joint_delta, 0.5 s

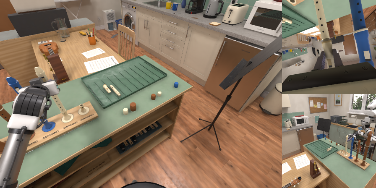R joints -105 63 69 119 -39 -59 -33, 690 427 274, 84 43 -34, -46 89 -1, 25. Torso joints 669. Base. Camera 252 4 645, 73 3 -69, 5 -100 0

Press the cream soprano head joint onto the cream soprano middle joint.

R502493511492504498507476 B500500500
